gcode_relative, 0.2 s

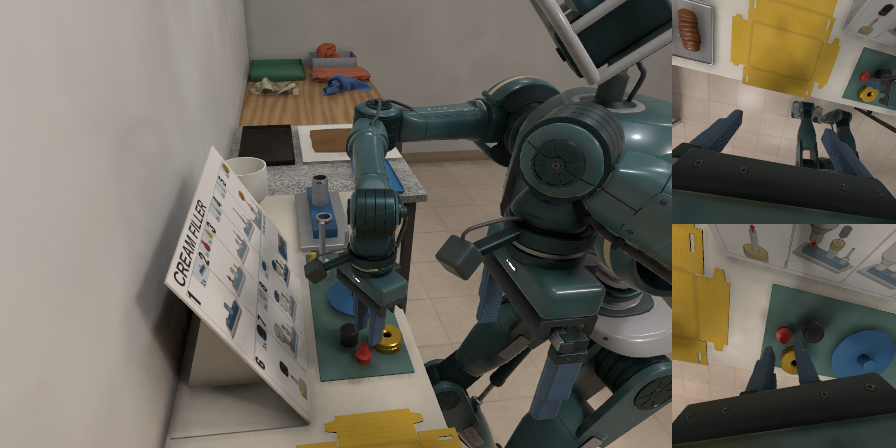R 416 124 68, 0 0 -100, 44 -90 0, 27. L 321 350 237, 0 -1 -100, 0 -100 1, 110. Base. Camera 531 646 567, -11 -86 -50, -99 12 0

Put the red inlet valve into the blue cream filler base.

T1 G91 G1 X1.3 Y0.7 Z0.0 A-0.2 B-0.1 C-10.2 S40.0
